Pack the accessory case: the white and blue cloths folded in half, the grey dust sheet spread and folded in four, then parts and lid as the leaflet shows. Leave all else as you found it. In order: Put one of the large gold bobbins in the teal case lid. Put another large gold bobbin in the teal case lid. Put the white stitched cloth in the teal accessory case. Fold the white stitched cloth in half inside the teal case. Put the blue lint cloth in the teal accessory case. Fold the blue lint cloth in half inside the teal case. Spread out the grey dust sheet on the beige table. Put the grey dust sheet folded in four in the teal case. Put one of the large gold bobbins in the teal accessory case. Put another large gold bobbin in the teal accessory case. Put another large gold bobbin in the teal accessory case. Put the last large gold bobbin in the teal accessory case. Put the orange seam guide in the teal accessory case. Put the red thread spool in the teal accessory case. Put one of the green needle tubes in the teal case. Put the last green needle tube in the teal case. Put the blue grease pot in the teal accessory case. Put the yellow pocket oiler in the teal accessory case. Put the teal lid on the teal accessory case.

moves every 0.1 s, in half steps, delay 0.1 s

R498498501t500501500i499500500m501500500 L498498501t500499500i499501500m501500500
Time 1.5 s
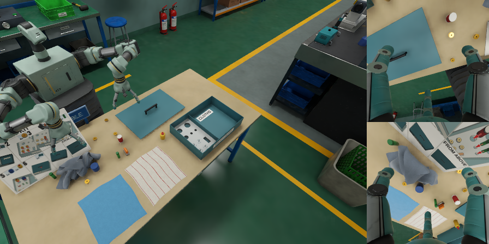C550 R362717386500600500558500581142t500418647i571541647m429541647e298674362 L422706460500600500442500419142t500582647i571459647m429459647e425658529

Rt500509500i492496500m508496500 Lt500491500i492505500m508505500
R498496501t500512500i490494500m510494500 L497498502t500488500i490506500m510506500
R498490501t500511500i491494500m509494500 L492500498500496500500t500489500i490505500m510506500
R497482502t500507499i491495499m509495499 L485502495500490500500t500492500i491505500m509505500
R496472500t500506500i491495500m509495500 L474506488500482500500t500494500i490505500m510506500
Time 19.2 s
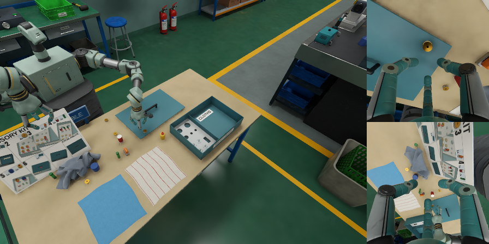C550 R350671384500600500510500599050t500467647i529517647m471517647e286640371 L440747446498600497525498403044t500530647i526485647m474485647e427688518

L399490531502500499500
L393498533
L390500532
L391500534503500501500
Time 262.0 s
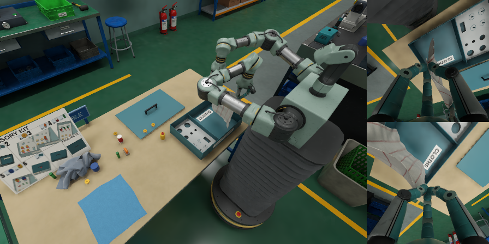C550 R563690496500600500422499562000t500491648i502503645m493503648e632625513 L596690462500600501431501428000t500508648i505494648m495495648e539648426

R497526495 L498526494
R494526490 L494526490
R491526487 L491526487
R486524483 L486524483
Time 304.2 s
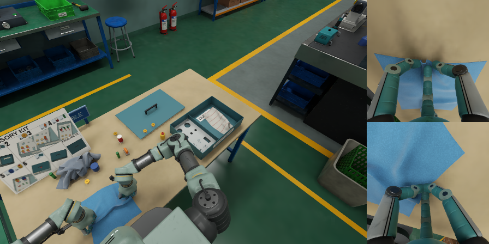C550 R444763337496600498577504564005t500484643i504493645m495495646e507684367 L403763301503600503406502535012t500517647i521488646m500500647e372680239

Lt500495500i497502501
Lt500494500i497502501
Lt500494500i496502501
Lt500493499i496503500
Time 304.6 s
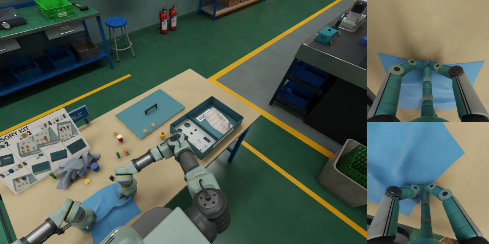C550 R444763337496600498577504564005t500484643i504493645m495495646e507684367 L403762301503600504406501535007t500513648i517490647m500498647e372680239

Lt500498499i496503500
Lt500494497i496503498m503504497
Lt500483491i483511490m517512486
Lt500473483i471517479m528518473
Ri464485466m537484465 Lt500468478i466521471m533522464
Rt500513493i472490476m529488475 Lt500477484i473517479m525517474
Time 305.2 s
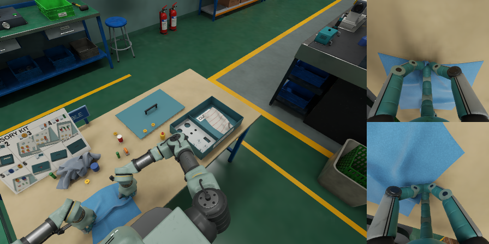C550 R444763337496600498577504564005t500484643i504493645m495495646e507684367 L402763301503600504406501535004t500511647i514491646m501498646e372680239

Rt500495500i497504494m502503494 Lt500502496i494504494m498502494
Rt500478504i527521502m476519501 Lt500525499i517491500m469485500
Rt500474504i533524502m470522501 Lt500531500i524487501m463480501
Rt500480503i529524503m471522502 Lt500532501i527486502m465480502
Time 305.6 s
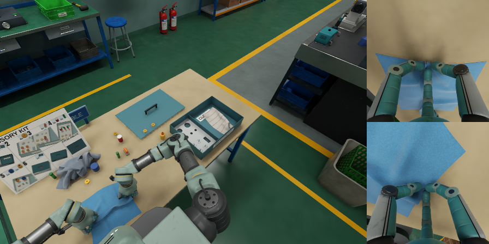C550 R444763338496600498577504564023t500470645i514502644m486504645e507684367 L403763301503600504406501535024t500523645i519488644m487492645e373680239

Ri522520500m477517500 Lt500523499i522488501m483490500
Rt500498500i515516499m483513499 Lt500507500i517491501m494497500
Ri512512499m488509499 Lt500497501i513493501
Lt500493501
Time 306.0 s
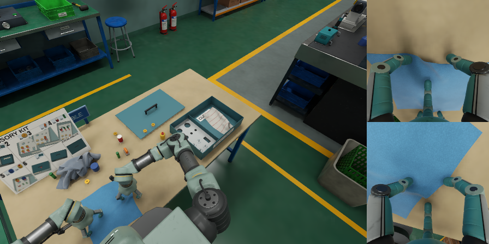C550 R443763337496600498577504564074t500457647i539523645m460524645e507683367 L403763301503600504406502535076t500549646i539477645m462478646e373680239

Rt500504500i495497501m506496501 Li508497502
Rt500512498i482489499m519488499
Rt500520494i472483493m530481493 Li506499502
Rt500495500i502501501m501498501 Li505500502
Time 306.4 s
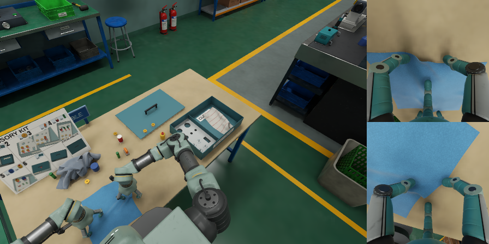C550 R444763338496600498577504564056t500466645i531518645m468520645e507683367 L403763301503600503406502535074t500543646i542475646m462479646e373680240

Ri512507503m490505503 Li503500502
Rm486508504 Li502501502
Ri508505502m490506502 Li501502502
Ri505503501m492505501 Li500502502
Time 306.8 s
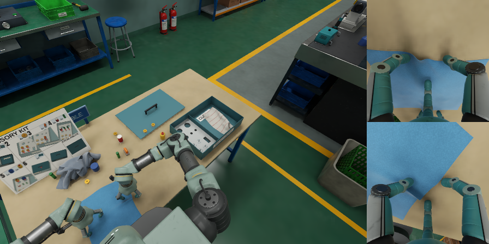C550 R444763338496600498577504564064t500458646i535520646m467519646e507683367 L403762301503600503406502535074t500543646i542476647m462479646e373680240

Rm492505501 Li500502501
R502500499i504502501 L501504497i500503501
R502496499m494503502 L502502499i499503501
R502492499 L502500499
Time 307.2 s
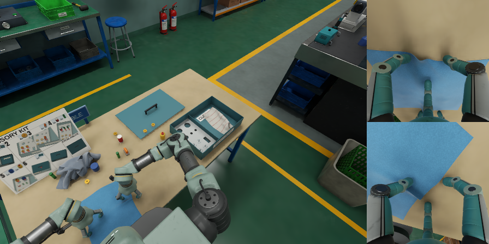C550 R444762338496600498577504564070t500457646i538522647m462522646e507683367 L403762301503600503406502535073t500543646i541476647m462479646e373680240

R502488499 L500498500i498504500
R502484499i499499499 L501496502i497504500
R501480497i498499499m502498499 L501494502
R501478497m504498499 L503492501i497502500
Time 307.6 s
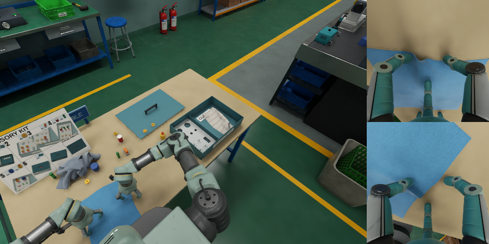C550 R444761338496600498577504564074t500457646i539522647m458524648e507683367 L403762301503600503406502535071t500543646i539479647m462479646e372679240

R500478496m504498499 L503492501
R500480496 L502492503i499499499
R500480496i499500500 Li500498499
R500480496 L503494505
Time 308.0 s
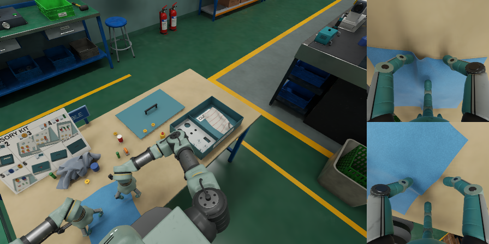C550 R443758337496600498577504564071t500457646i538522646m462522647e507681368 L403761302503600504406501535070t500543646i537480647m462479646e372679240

R500480496 L502494503
R498482494 L500494504
R497486492 L500492504
R496488490 L502490503
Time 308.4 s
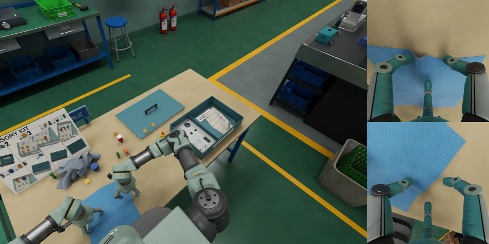C550 R443755337496600498577504564070t500457646i537522646m462522647e506679368 L403761303503600504406502535070t500543646i537479646m462479646e373679241

R496492490 L502488503
R494492490 L502486503
R494494490 L503482505
R494494490 L503478505
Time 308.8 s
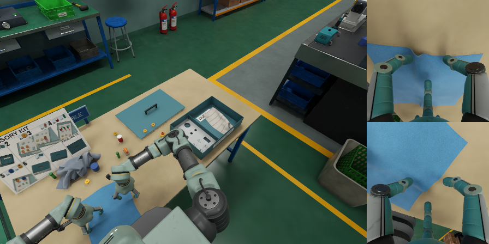C550 R442754335496600498577504564070t500457646i537522646m462522647e505679368 L403759304503600504406502535070t500543646i537479646m462479646e372678241

R495496489 L503476505
R495496489 L505478504
R495494489 L505478504
R496494490 L505480504
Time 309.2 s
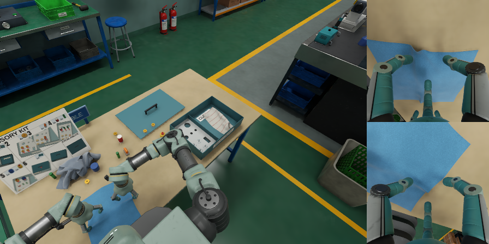C550 R441754334496600498577504564070t500457646i537522646m462522647e503679368 L404756305503600504406501535070t500543646i537479646m462479646e372676242

R497494492 L502482503
R498496494
L503492501
hold
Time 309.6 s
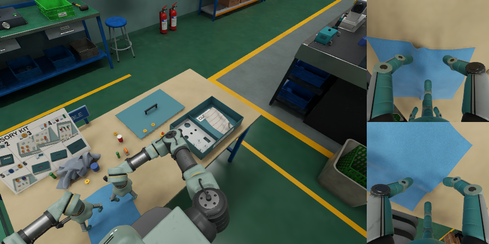C550 R440753333496600498577504564070t500457646i537522646m462522647e502679367 L404753305503600504406501535070t500543646i537479646m462479646e372675243

hold
hold
R502498496500502500500t500498500i502501500m499501500 L501498497500502500500t500502500i502499500m499499500
R502500496500504500500t500492500i506503500m494504500 L502500496t500507500i506496500m494496500
R498504494500508500500 L504502495500508500500
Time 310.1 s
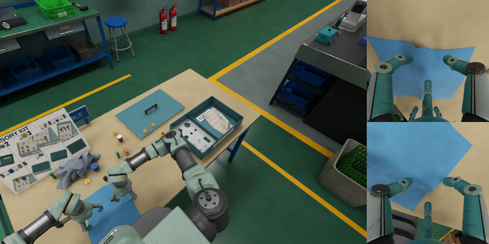C550 R440753332496600498577504563072t500456646i538522646m462522647e502679367 L404753306503600504407502536072t500544646i538478646m462478646e372675243

R497508492500514500500 L506506491500514500500
R494512490500524500500i502501500m498501500 L511512488500522500500i502499500
R492516488500530500500 L512518485500528500500
R491520487500532500500 L514520484500530500500
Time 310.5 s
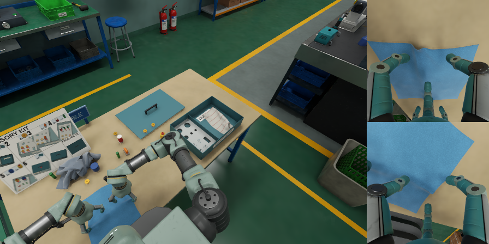C550 R439755331496600498583504556084t500450646i543525646m457525647e501680366 L405755304503600503410502543084t500550646i543475646m457475646e372675243

R494520487500526500500 L512520485500526500500
R496518490500518500500 L510518489500518500500e503500508
R498516494500510500500 L506516494500510500500e503502508
R501514497 L503514498e504504507
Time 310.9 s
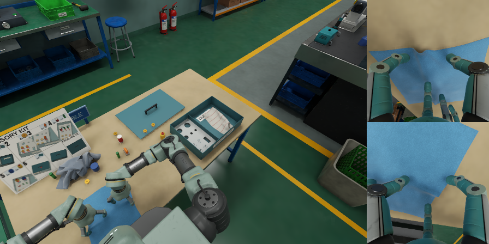C550 R438758330496600498590504543084t500450646i543525646m457525647e500684364 L406759302504600503417502556084t500550646i543475647m457475646e372676242

R501514497 L502514499500502500500e505510504
R502514499 L502514499e507512503
R502514499 L502514499
R502512499 L502512499
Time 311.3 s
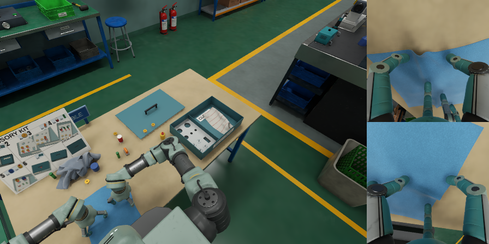C550 R438761330496600498591504542084t500450646i543525646m457525647e500686363 L406762302504600502418502557084t500550646i543475647m457475646e373677243

R502508499 L502508499
hold
R502504499
L501504497
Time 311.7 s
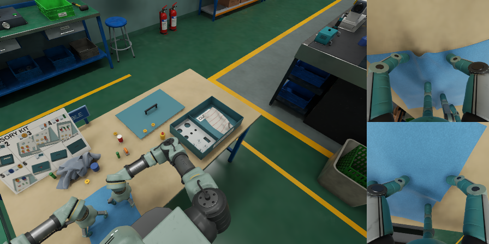C550 R438762330496600498590504542084t500450646i544525646m457525646e500687362 L407762302504600502418502557084t500550646i544475646m457475646e373678243

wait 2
Rt500505500i496497500m504497500 Lt500495500i495502501m504503500
hold
Rt500505500i496497500 Lt500495500m504503500
Rt500505500i496498500m504497500 Lt500495500i496503500m504502500
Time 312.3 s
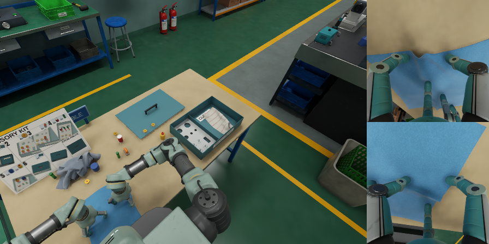C550 R438762330497600499591504542079t500453646i542524646m458524646e500687362 L406762302504600502418502557079t500547646i542475646m459477646e373678244

Rt500505501i496498501m504498501 Lt500495500i496503500m505502500
Rt500505501i496498501m504498501 Lt500495500i496503500
Rt500505500i496498500m504498500 Lt500495500i496503501m504502500
Rt500506500i496498500m504498500 Lt500495500m504503500
